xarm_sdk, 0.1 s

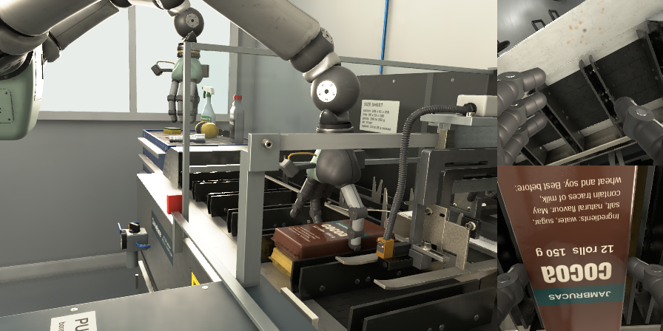R 609 -502 72, 8 0 -100, 0 100 0, 84, tips 0 -54 145, 23 94 136, 0 47 146, -23 94 136. L 479 -22 231, -1 -3 -100, 56 83 -3, 61, tips 0 40 145, 23 -38 147, 0 -38 147, -23 -38 147. Camera 210 -1025 292, 40 90 -18, 91 -40 4
right.set_servo_cartesian([609.0, -502.4, 71.5, -179.8, 4.8, -179.8])
right.set_gripper_position(563)
right.move_thumb(0.0, -54.4, 145.0)
right.move_index(23.0, 94.3, 136.3)
right.move_middle(0.0, 46.9, 146.5)
right.move_ring(-23.0, 94.3, 136.3)
left.set_servo_cartesian([479.2, -21.6, 230.6, -178.2, 0.7, 146.1])
left.set_gripper_position(410)
left.move_thumb(0.0, 40.4, 145.2)
left.move_index(23.0, -38.2, 146.8)
left.move_middle(0.0, -38.2, 146.8)
left.move_ring(-23.0, -38.2, 146.8)

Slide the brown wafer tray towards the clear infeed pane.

right.set_servo_cartesian([606.7, -501.8, 87.1, -179.7, 5.0, -179.8])
right.set_gripper_position(457)
right.move_thumb(0.0, -45.5, 145.0)
right.move_index(23.0, 90.3, 139.3)
right.move_middle(0.0, 33.7, 145.4)
right.move_ring(-23.0, 90.3, 139.3)
left.set_servo_cartesian([464.2, -34.9, 222.9, -173.4, 1.9, 147.2])
left.set_gripper_position(408)
left.move_thumb(0.0, 40.0, 145.2)
left.move_index(23.0, -38.2, 146.9)
left.move_middle(0.0, -38.2, 146.9)
left.move_ring(-23.0, -38.2, 146.9)
